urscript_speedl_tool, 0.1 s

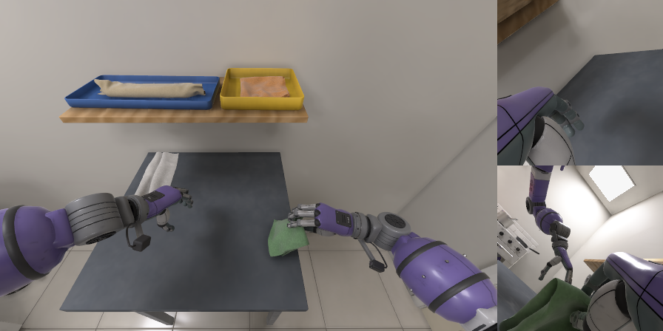R 122 473 252, -76 59 26, -62 -79 0, 0, tips 16 43 122, 21 57 125, 3 57 124, -13 53 122. L -191 472 280, 6 99 12, -42 14 -90, 59, tips 15 -10 124, 21 -84 125, 4 -84 125, -13 -85 122. Base. Head 0 45. Camera 560, 0 70 71, 100 0 0

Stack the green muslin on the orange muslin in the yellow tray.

speedl(in_tool([-0.001, 0.005, -0.001, 0.00, 0.00, 0.00]), a=5) # right
rq_move(255) # right
set_thumb([0.000, 0.000, 0.000]) # right
set_index([0.000, 0.000, 0.000]) # right
set_middle([0.000, 0.000, 0.000]) # right
set_ring([0.000, 0.000, 0.000]) # right
speedl(in_tool([0.000, 0.000, 0.000, 0.00, 0.00, 0.00]), a=5) # left
rq_move(96) # left
set_thumb([0.000, 0.000, 0.000]) # left
set_index([0.000, 0.000, 0.000]) # left
set_middle([0.000, 0.000, 0.000]) # left
set_ring([0.000, 0.000, 0.000]) # left
set_base([0.000, 0.000, 0.00])
set_head([0.00, 0.00])
